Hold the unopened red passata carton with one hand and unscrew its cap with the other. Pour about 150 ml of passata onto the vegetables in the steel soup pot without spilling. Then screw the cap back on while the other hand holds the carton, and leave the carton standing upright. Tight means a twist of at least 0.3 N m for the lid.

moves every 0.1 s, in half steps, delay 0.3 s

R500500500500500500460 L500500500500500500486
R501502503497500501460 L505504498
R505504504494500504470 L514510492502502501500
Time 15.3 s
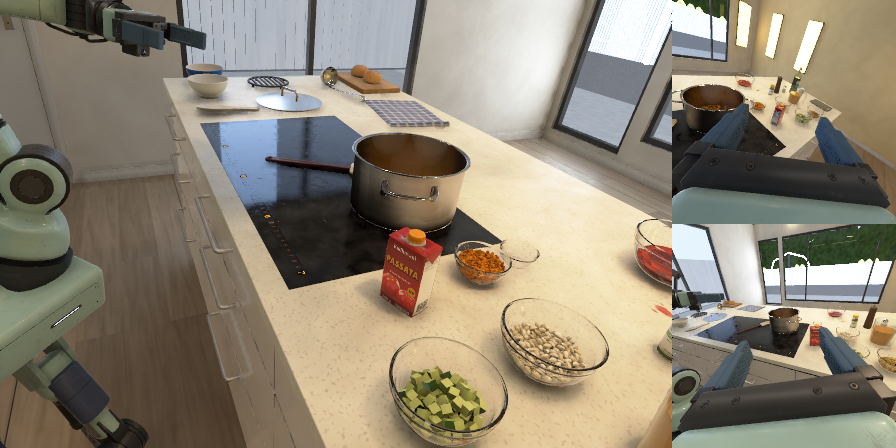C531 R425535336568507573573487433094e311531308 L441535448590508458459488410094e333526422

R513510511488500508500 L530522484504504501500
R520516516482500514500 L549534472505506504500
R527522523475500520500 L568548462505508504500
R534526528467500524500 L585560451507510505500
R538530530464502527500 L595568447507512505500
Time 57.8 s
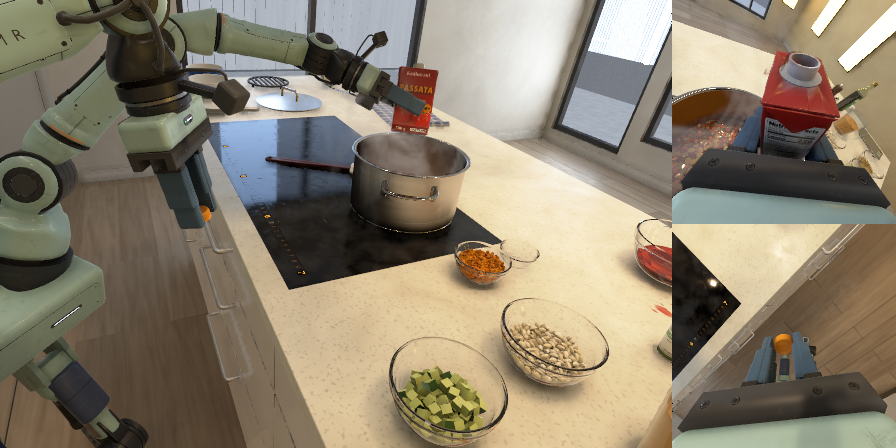C531 R468569361520598503486506401026e399539319 L550562465590535474488462408051e428537454

hold
hold
hold
hold
hold
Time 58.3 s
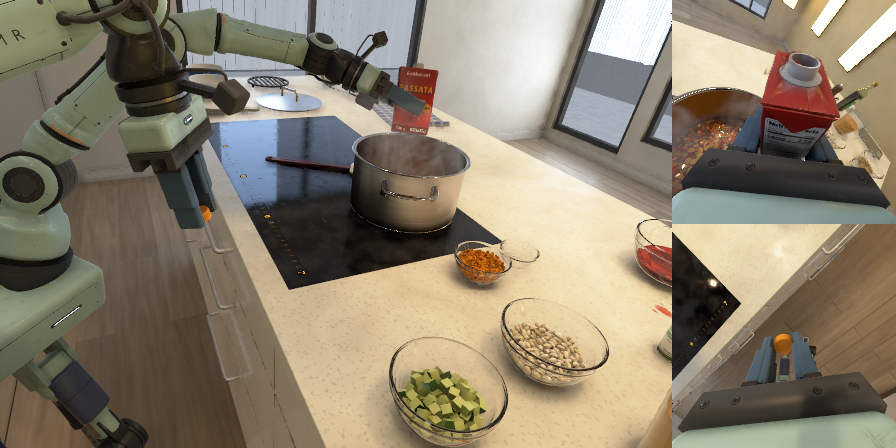C531 R468569361520598503486506401026e399539319 L550562465590535474488462408051e428537454

hold
hold
hold
hold
hold
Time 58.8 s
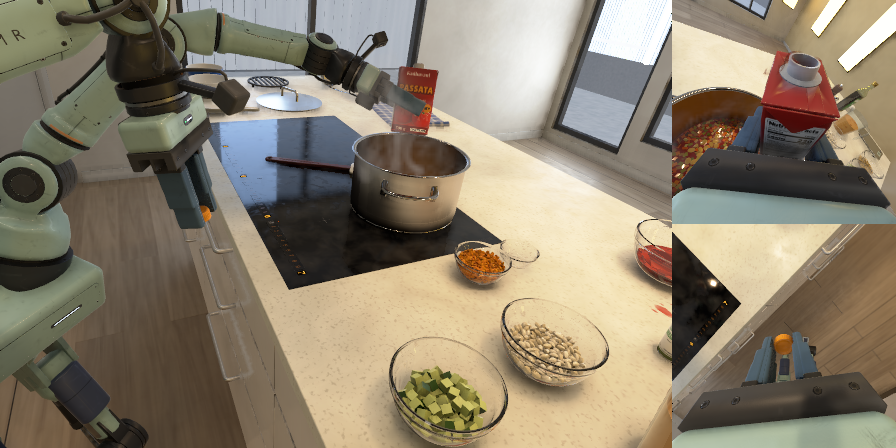C531 R468569361520598503486506401026e399539319 L550562465590535474488462408051e428537454

hold
hold
hold
hold
hold
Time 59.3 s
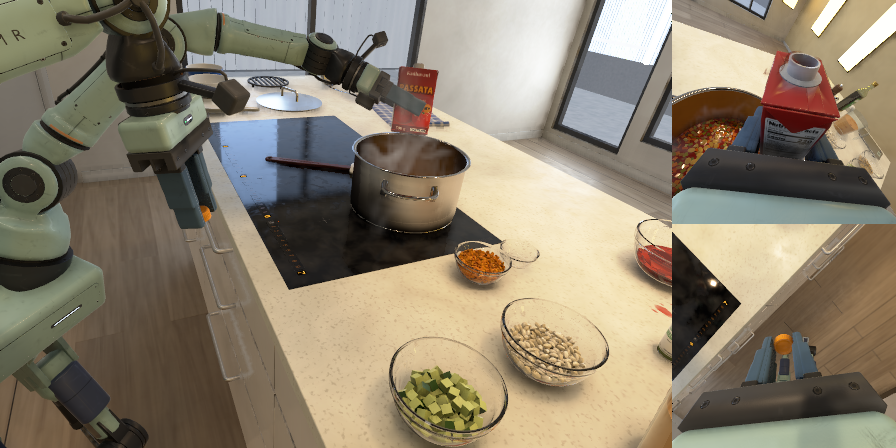C531 R468569361520598503486506401026e399539319 L550562465590535474488462408051e428537454

hold
hold
hold
hold
hold
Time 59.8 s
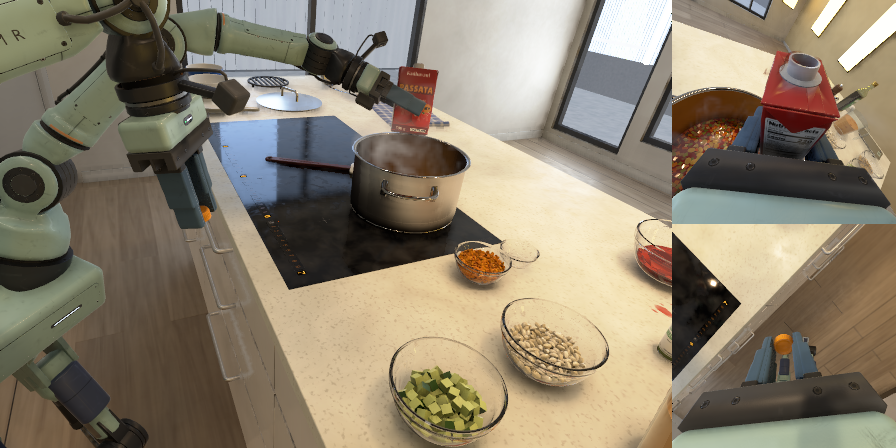C531 R468569361520598503486506401026e399539319 L550562465590535474488462408051e428537454

hold
hold
hold
hold
hold
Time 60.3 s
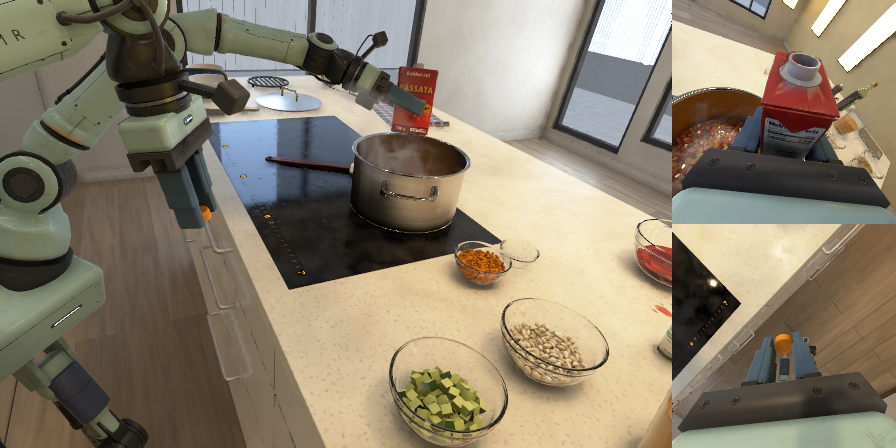C531 R468569361520598503486506401026e399539319 L550562465590535474488462408051e428537454

hold
hold
hold
hold
hold
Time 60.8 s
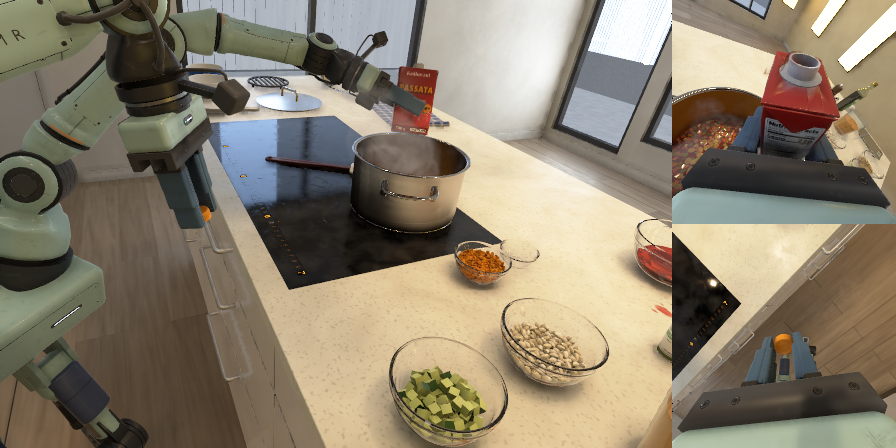C531 R468569361520598503486506401026e399539319 L550562465590535474488462408051e428537454

hold
hold
hold
hold
hold
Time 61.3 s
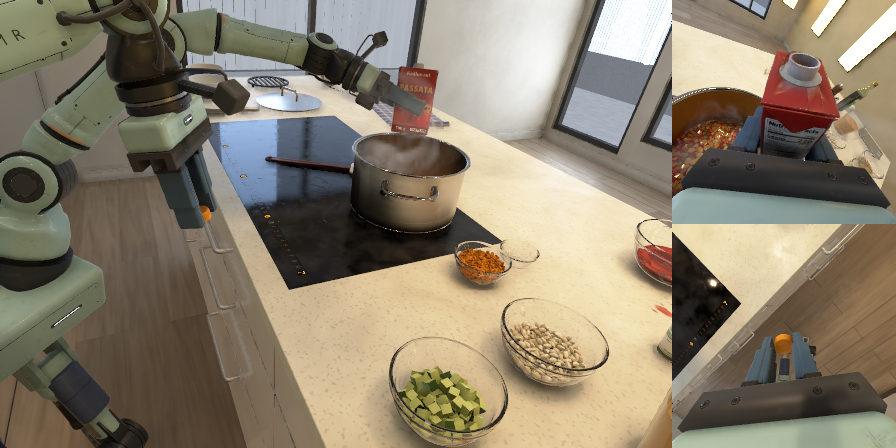C531 R468569361520598503486506401026e399539319 L550562465590535474488462408051e428537454

hold
hold
hold
hold
hold
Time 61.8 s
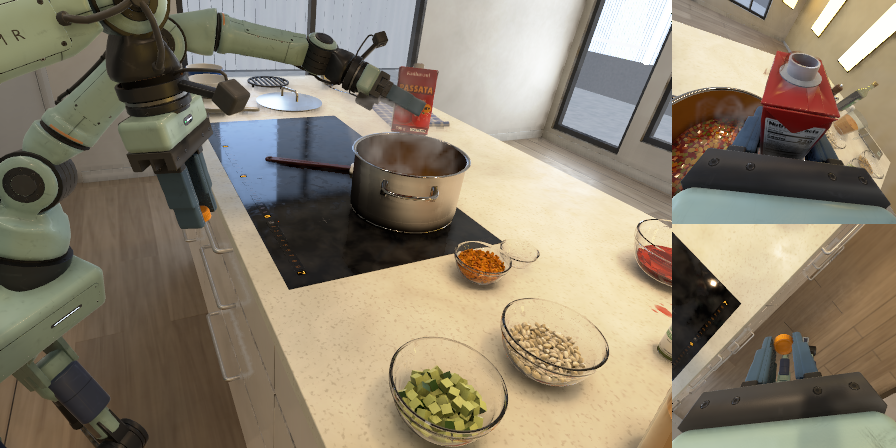C531 R468569361520598503486506401026e399539319 L550562465590535474488462408051e428537454

hold
hold
hold
hold
hold
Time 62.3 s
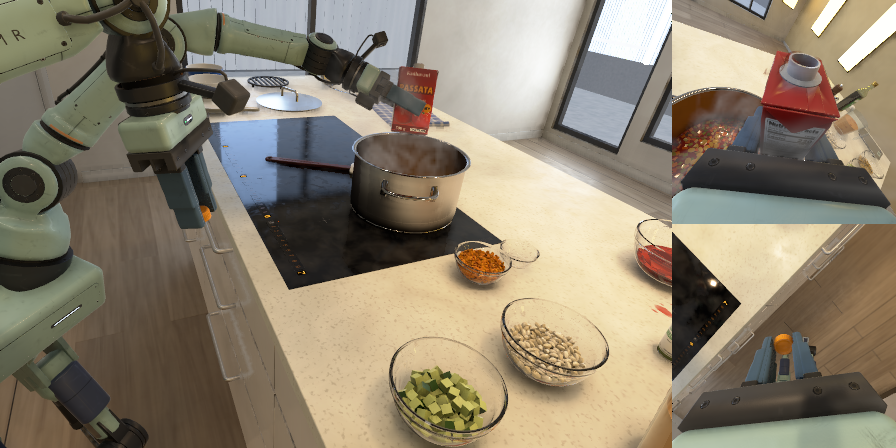C531 R468569361520598503486506401026e399539319 L550562465590535474488462408051e428537454

hold
hold
L497502490487500501500
L496506481471500504500
L495510474457500507500
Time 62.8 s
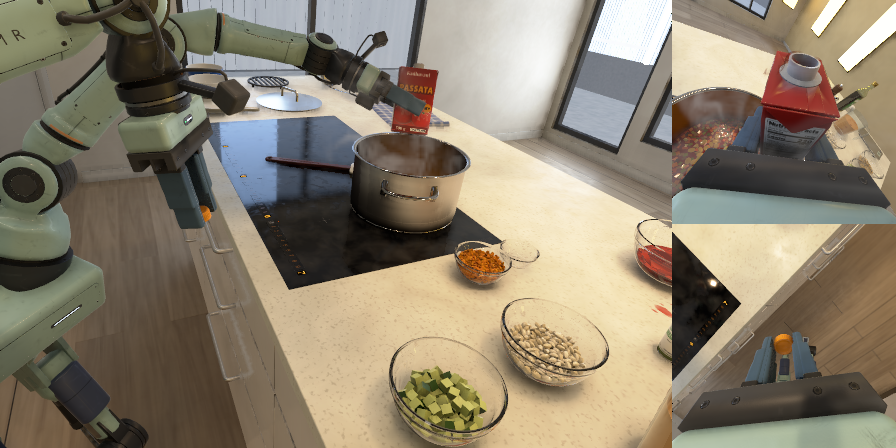C531 R468569361520598503486506401026e399539319 L550562465590535474488462408051e428537454

L495512474450500507500
L495512474450500508500
L495512479450500507500
L495510479450500507500
L497508480450500507500
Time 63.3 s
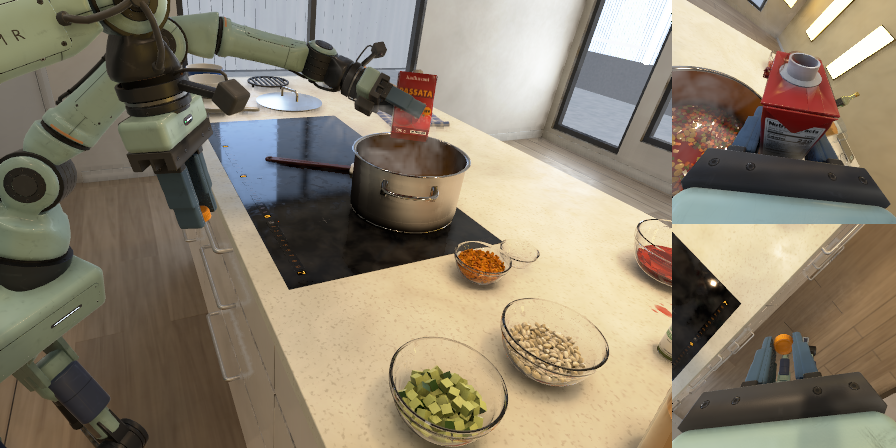C531 R468569361520598503486506401026e399539319 L550564461589531466489442419051e428538454

L497502480450500507500
L496498477450500508500
L495494474450500507500
L494492470450500507500
L494494466450500507500
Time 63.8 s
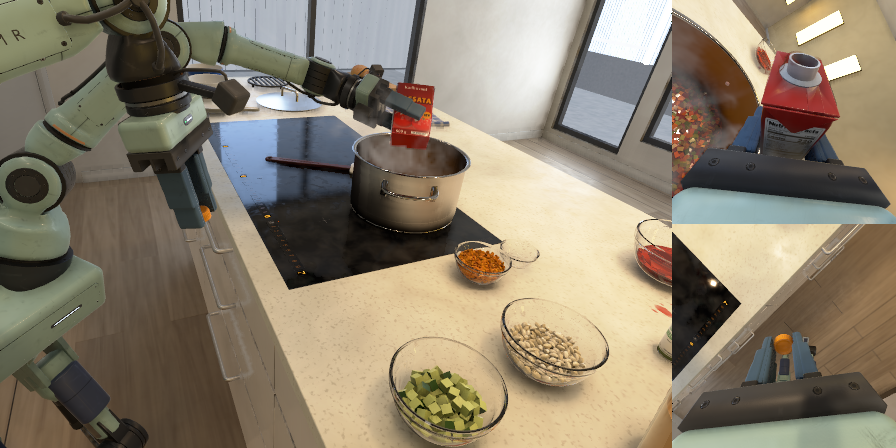C531 R468569361520598503486506401026e399539319 L549566457588521457493417444051e429539456

L493492467450500507500
L493492467450500507500
L494492472450500507500
L496490477450500507500
L498490484452502507500
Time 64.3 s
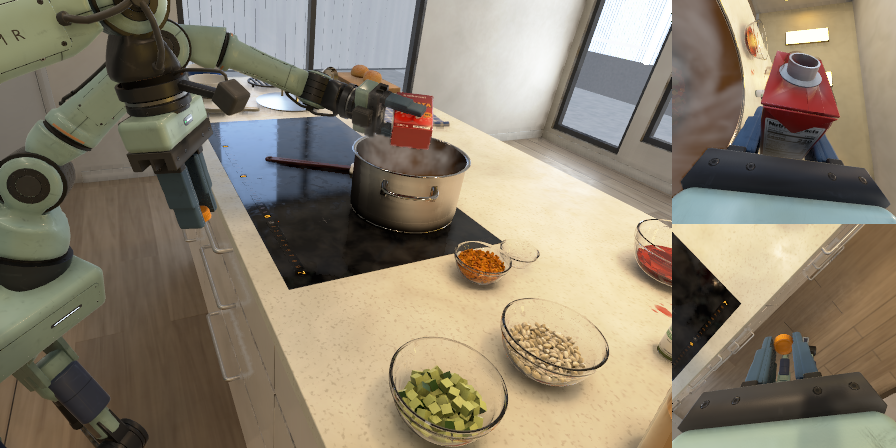C531 R468569361520598503486506401026e399539319 L548565451587509452497403476051e429540457

L498488493450502507500
L500488500454500508500
L499490502466500506500
hold
hold
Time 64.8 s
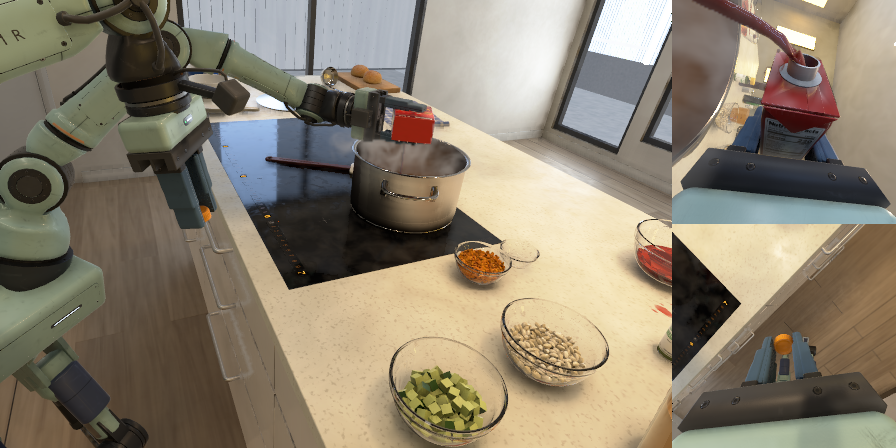C531 R468569361520598503486506401026e399539319 L548563447587496451502401511051e429540457

L500498500
hold
hold
hold
hold
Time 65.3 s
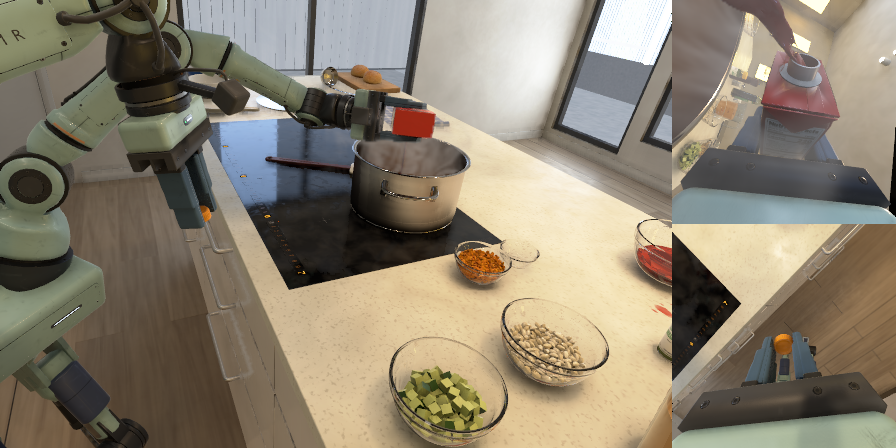C531 R468569361520598503486506401026e399539319 L548562448587492451504403523051e429541458

hold
hold
hold
L498498499503500499500
L499502497514500497500
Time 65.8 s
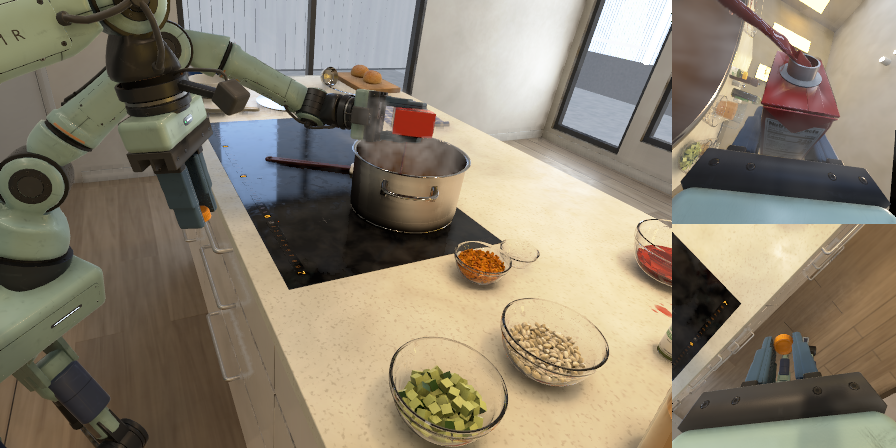C531 R468569361520598503486506401026e399539319 L548563448587492451504403522051e429541458

L499506497530500494500
L501508498543500493500
L500508504550500492500
L502506511550500492500
L503504520550500492500
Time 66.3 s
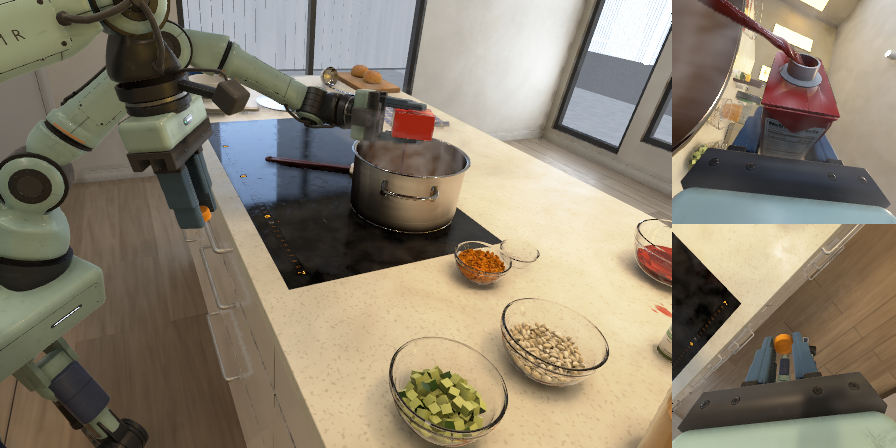C531 R468569361520598503486506401026e399539319 L548563447587495451502401514051e429541458

L502504529550500493500
L503502531550500493500
L502502533550500493500
L505502532549500491500
L504502529549500491500
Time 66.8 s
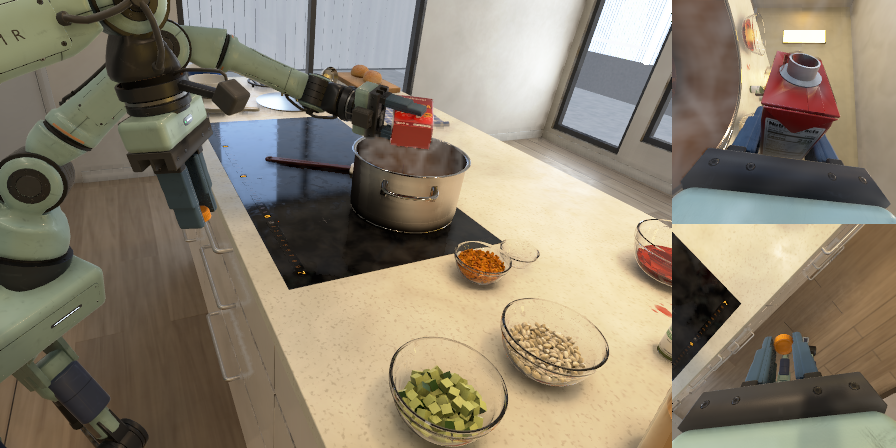C531 R468569361520598503486506401026e399539319 L548565451587509451498402478051e429540457

L504504527549500491500
L504502523550500492500
L503502520550500492500
L501500520550500492500
L501500520548500493500
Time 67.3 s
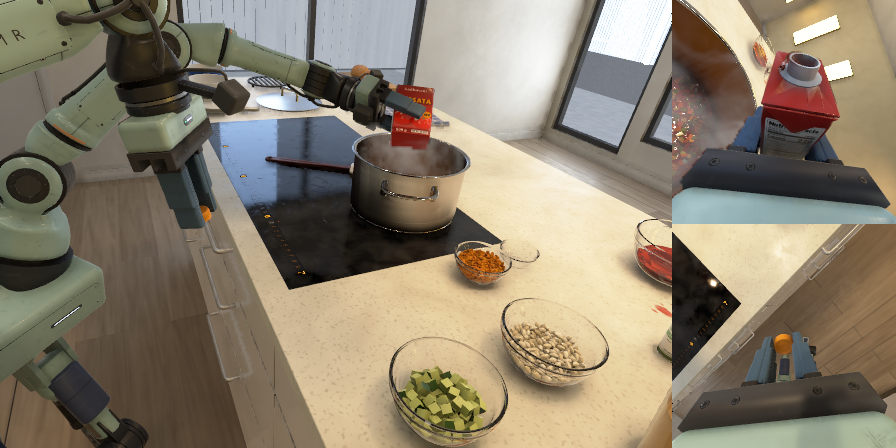C531 R468569361520598503486506401026e399539319 L549566457588521456493416447051e429540457

L502500522548500493500
L502502522548500493500
L503502525550500492500
L503498527548500493500
L501488520534500494500
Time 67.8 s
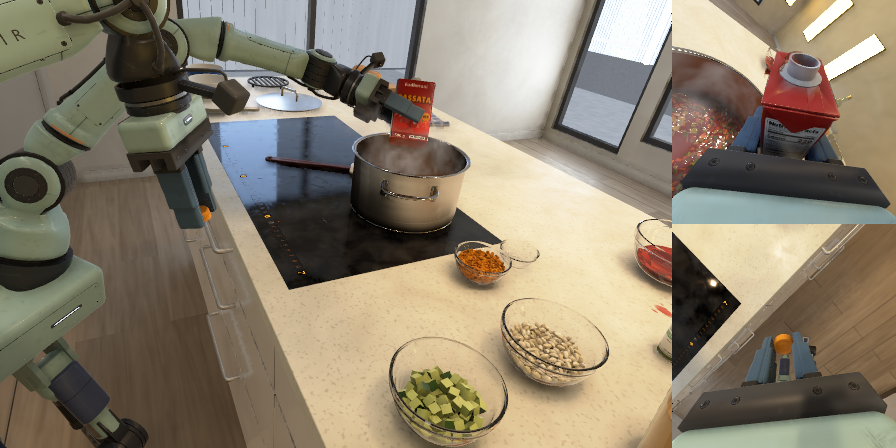C531 R468569361520598503486506401026e399539319 L550566461589530465489439421051e428538455

L500474511
L499470504
L500470500
L500480500
hold
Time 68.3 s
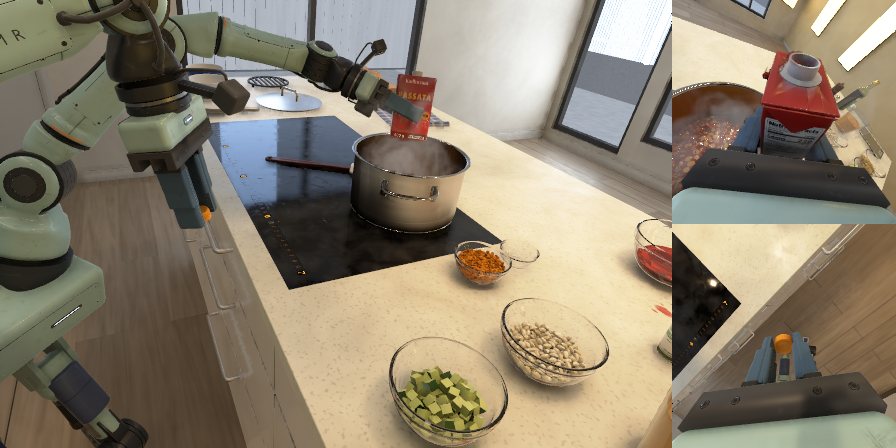C531 R468569361520598503486506401026e399539319 L550565465590535473488462408051e428537454

hold
hold
hold
hold
hold
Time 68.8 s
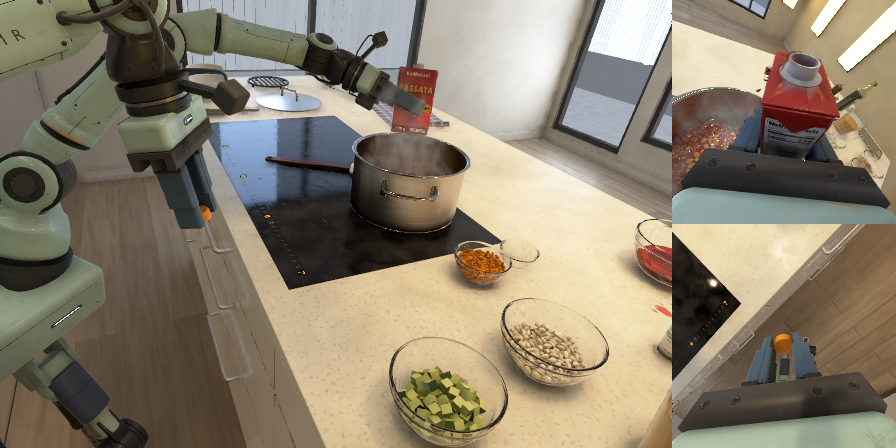C531 R468569361520598503486506401026e399539319 L550562465590535473488462408051e428537454

hold
hold
hold
hold
hold
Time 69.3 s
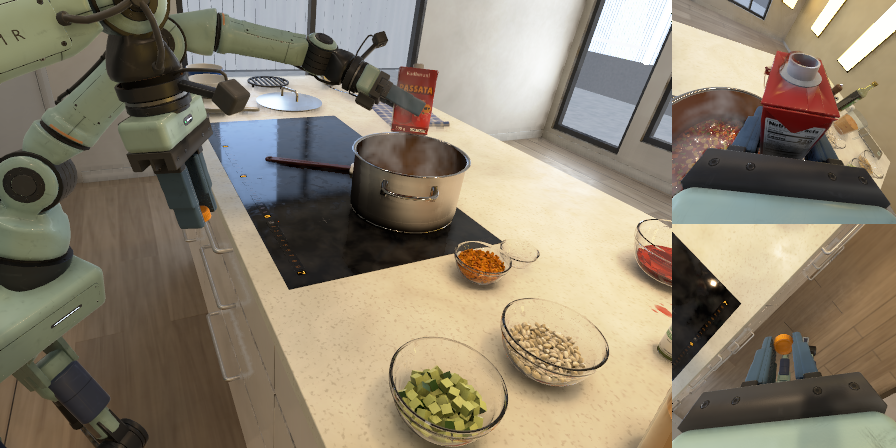C531 R468569361520598503486506401026e399539319 L550562465590535473488462408051e428537454

hold
hold
hold
hold
hold
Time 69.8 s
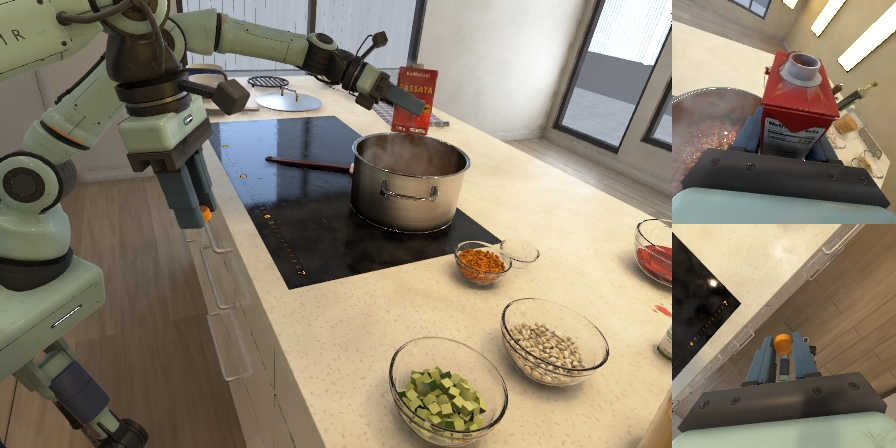C531 R468569361520598503486506401026e399539319 L550562465590535473488462408051e428537454

hold
hold
hold
hold
hold
